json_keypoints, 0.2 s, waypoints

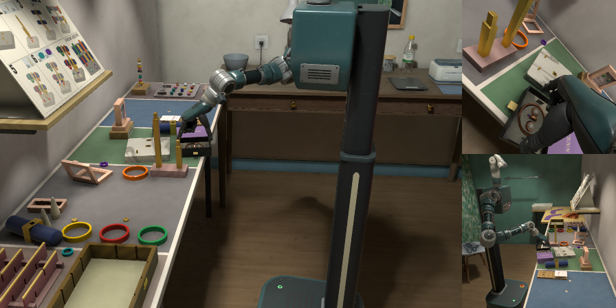R 454 -95 59, 0 0 -100, 93 37 0, 68, tips 15 -10 123, 15 104 124, 6 44 75, -10 40 69, -21 39 62. Base. Camera -13 1354 707, 20 -88 -42, -97 -22 0
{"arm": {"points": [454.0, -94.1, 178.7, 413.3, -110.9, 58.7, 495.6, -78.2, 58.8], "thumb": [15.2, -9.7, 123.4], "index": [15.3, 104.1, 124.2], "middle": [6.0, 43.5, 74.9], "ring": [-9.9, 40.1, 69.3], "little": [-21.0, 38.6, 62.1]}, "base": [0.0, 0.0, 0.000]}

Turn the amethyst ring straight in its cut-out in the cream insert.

{"arm": {"points": [455.5, -93.2, 178.3, 425.6, -111.0, 58.3, 487.1, -80.1, 58.2], "thumb": [15.2, 5.3, 124.4], "index": [15.3, 93.1, 125.2], "middle": [5.7, 43.7, 75.1], "ring": [-10.0, 40.2, 66.5], "little": [-21.4, 39.3, 59.7]}, "base": [0.5, -0.5, 0.001]}
